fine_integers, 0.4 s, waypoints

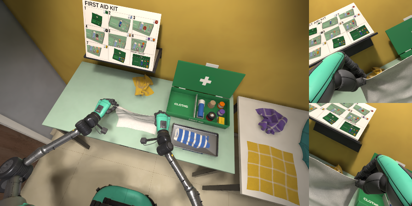R 639 -113 211, 57 31 -76, 79 6 61, 0, tips 14 43 124, 22 51 126, 4 49 126, -13 47 121, -28 49 109. L 639 127 215, 57 -31 -76, -79 5 -62, 0, tips 14 -40 125, 21 -51 126, 4 -48 127, -13 -47 122, -28 -49 109. Base. Camera 271 -148 1019, 48 7 -87, 23 -97 5
63870,-11339,21087,17624,20895,9341,0,1441,4311,12430,2161,5126,12595,407,4881,12635,-1264,4713,12140,-2757,4919,10935,63854,12722,21494,-17661,20806,-9423,0,1378,-4038,12500,2067,-5053,12570,429,-4846,12660,-1277,-4708,12172,-2799,-4915,10940,0,0,0

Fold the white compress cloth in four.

66595,-11322,18426,17805,21024,9219,8,1604,5559,11983,2039,4047,12198,436,4289,12383,-1259,4730,12108,-2772,4942,10933,66623,12735,18749,-17820,20936,-9227,0,1667,-5522,12005,1970,-3999,12211,488,-4234,12314,-1275,-4755,12168,-2791,-4912,10941,0,-1,-1
